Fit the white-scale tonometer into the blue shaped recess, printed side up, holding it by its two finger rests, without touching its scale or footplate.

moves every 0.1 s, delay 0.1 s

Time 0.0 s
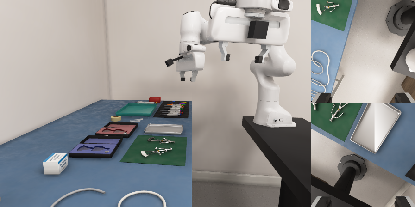C512 R536525488495599490466508594080e640437545 L556503387491599506598507518080e677451413

hold
L496502503499507501500
L491506507497519503500
L484511512495531504500
L479514516493542505500
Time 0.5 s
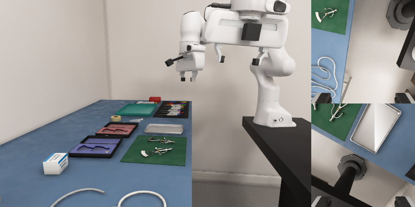C512 R537525488495599490466508594080e640437545 L552506390489599505599511490080e676448408

L476517518491548506500
L477518518490549506500
L477518518489548506500
L476519518489548505500
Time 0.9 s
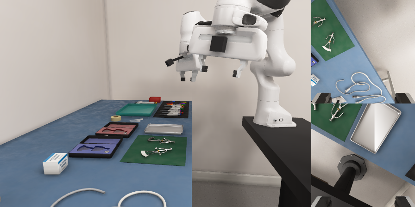C512 R536525488495599490466508594080e640437545 L542513398483599500564511424080e668441397

L477520517488548505500e473487487
L477520517487548504500
L479520517486548504500
L478522516485547503500
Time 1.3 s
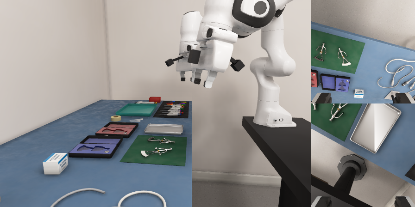C512 R536525488495599490466508594080e640437545 L532522406477597496493494400080e655435392

L479523516485547503500
L479523516484547502500
L480524515483546501500
L480525515483546501500
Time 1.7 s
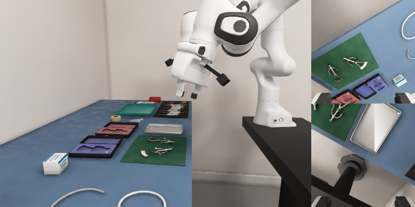C512 R536525488495599490466508594080e640437545 L522532413470595491430472435080e638432389

L481526514482546500500
L482526513481546500500
L483527513480546499500
L484528512479545498500
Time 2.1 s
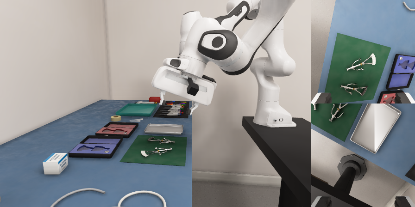C512 R536525488495599490466508594080e640437545 L515544419463592487407464508080e620433387

L484529511479544498500
L485530510478544497500
L487528508479541497500
L490525507481536497500
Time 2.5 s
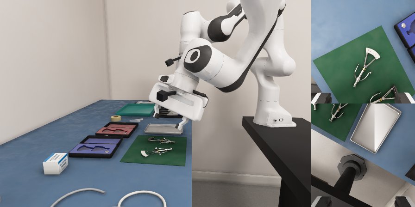C512 R536526488495599490466508594080e640437545 L508557424457589483435483574080e603439385

L493520505485528498500
L494515504489519498500
L497508502493511499500
hold
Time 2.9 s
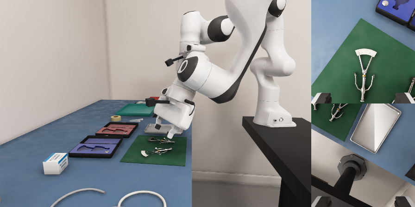C512 R536525488495599490466508594080e640437545 L506564425454587481463500593080e595442385

L500500500
hold
L500501500501500500492
L498505499
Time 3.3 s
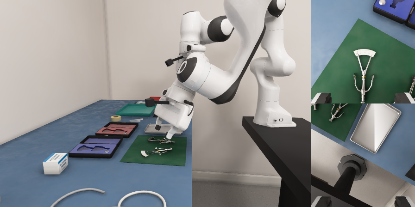C512 R536525488495599490466508594080e640437545 L506564426454587482463500593080e595443385

L493514497500501500500
L489522496500502500500
L489526496500503500492e475517494
L492524497
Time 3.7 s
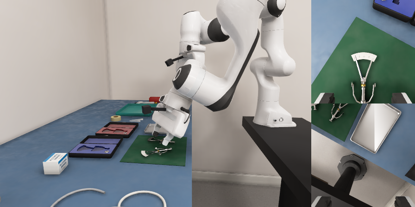C512 R536525488495599490466508594080e640437545 L502573424454587483466500594064e587448383

L495520498500501500494
L498512500
L500506500
L500502500
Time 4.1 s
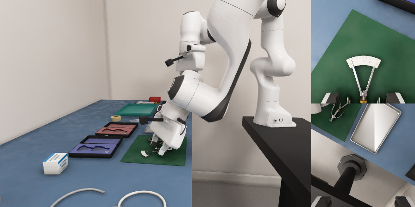C512 R536525488495599490466508594080e640437545 L500579424454587483467500594058e582452383

hold
hold
L500499500500500500492
L500500500
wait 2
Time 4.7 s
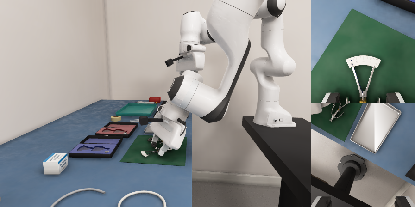C512 R536525488495599490466508594080e640437545 L500579424454587483467500594053e582452383

L500500500500500500492
hold
L500500500500500500492
hold
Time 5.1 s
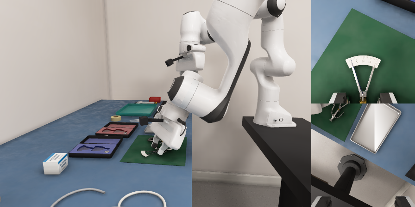C512 R536525488495599490466508594080e640437545 L500579424454587483467500594041e582452383

hold
hold
L498493500500501500492
L495486500500502500500
L487479500501504500500
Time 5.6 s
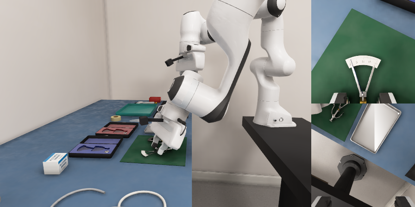C512 R536526488495599490466508594080e640437545 L500577424453587484468500595040e583451383

L477478502501506500500
L463479502501507500500
L454484503501508500500
L449490502501509500500
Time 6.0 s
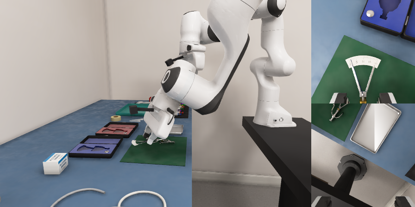C512 R536525488495599490466508594080e640437545 L487568425453587489477500597040e581453380

L448495502501510501500
L447500503501511502500
L448504502500511502500
L454507502500510502500
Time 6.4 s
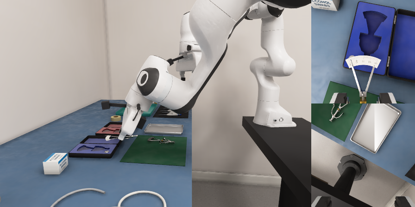C512 R536525488495599490466508594080e640437545 L464566426452588497493499600040e569465376

L461509502500509502500
L470509501500507502500
L480508501500504502500
L491505501500502501500
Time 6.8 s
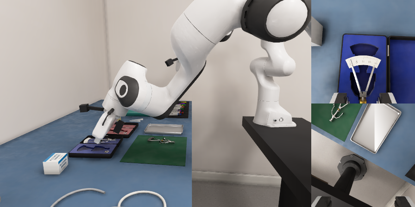C512 R536526488495599490466508594080e640437545 L448570426451587503506500600040e562477375

hold
L500500501
hold
L500501500
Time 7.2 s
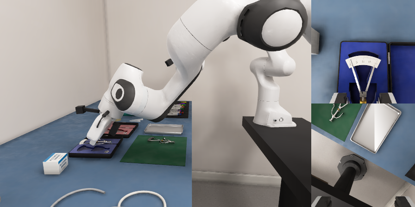C512 R536525488495599490466508594080e640437545 L447570427450587504507500600040e562478375

L498504500500501500500
L495506500
L494507500500501500500
L495506500
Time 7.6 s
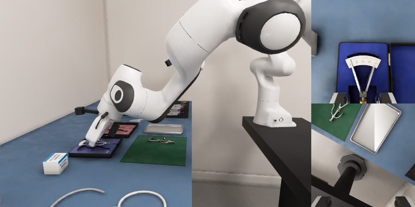C512 R536525488495599490466508594080e640437545 L445572427451587504508500600040e561481375

L498507500e497507497
L500506500
L500505500
R500500500 L500505501
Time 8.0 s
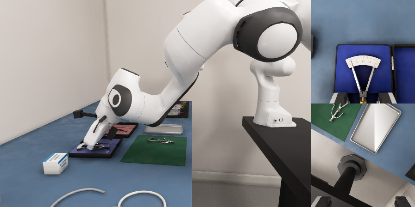C512 R536525488495599490466508594080e640437545 L444575427451587504508500600040e560484375

L500504500
hold
L500500500
hold
hold
L500500500500500500510
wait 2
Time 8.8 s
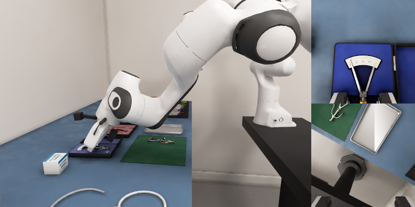C512 R536525488495599490466508594080e640437545 L444576427451587504508500600040e559484375

hold
hold
hold
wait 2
L500492500
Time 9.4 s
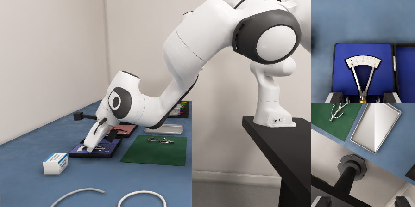C512 R536525488495599490466508594080e640437545 L444576427451587504508500600050e559484375

L501481500500500500529
L506467499
L512461499
L515461499
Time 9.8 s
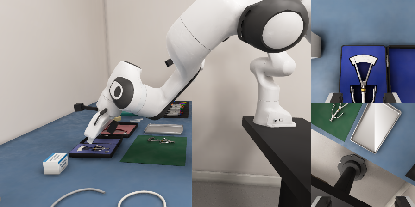C512 R536525488495599490466508594080e640437545 L447563427450587504508500600050e564475373

L515470499
L510484499
hold
L500501500
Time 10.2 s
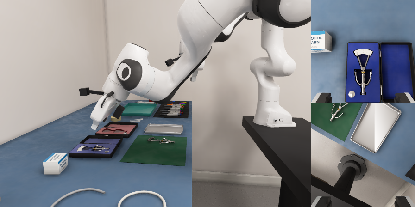C512 R536525488495599490466508594080e640437545 L451555426450587504508500600079e568467372

hold
hold
hold
hold
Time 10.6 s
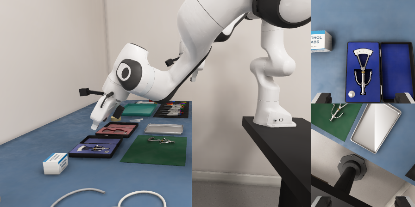C512 R536525488495599490466508594080e640437545 L451555426451587504508500600079e568468372

L500500500
hold
hold
hold
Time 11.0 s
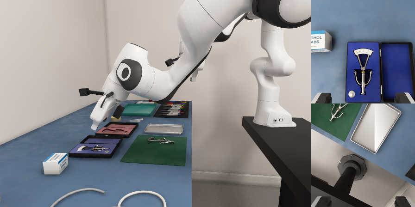C512 R536525488495599490466508594080e640437545 L451555426451587504508500600079e568468372

hold
hold
hold
hold
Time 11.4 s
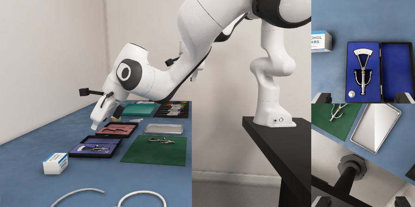C512 R536525488495599490466508594080e640437545 L451555426451587504508500600079e568468372

done
